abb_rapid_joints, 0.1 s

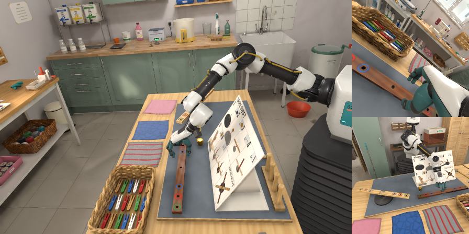R joints -34 130 78 -85 36 -112, 524 -532 83, 0 0 -100, 64 -77 1, 49, tips 15 15 124, 24 79 125, 7 79 125, -10 40 66, -21 39 59. Torso joints 277. Base. Camera 1075 78 770, -57 -64 -51, -70 71 -10
MoveAbsJ [-33.9,130.1,77.7,-84.7,35.9,-111.9], vmax, fine, tool0;
g_MoveTo 49.3;
Set_thumb [15.3,14.9,123.8];
Set_index [23.8,79.2,125.2];
Set_middle [6.5,79.1,125.0];
Set_ring [-9.8,40.3,66.0];
Set_little [-21.2,39.3,59.4];
Set_torso [276.5];
Set_base [0.0,0.0,0.0];

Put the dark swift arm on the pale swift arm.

MoveAbsJ [-34.8,130.3,77.6,-85.0,35.2,-111.1], vmax, fine, tool0;
g_MoveTo 49.0;
Set_thumb [15.4,14.7,123.8];
Set_index [23.7,78.9,125.2];
Set_middle [6.5,78.3,125.0];
Set_ring [-9.8,40.3,65.9];
Set_little [-20.6,38.8,59.5];
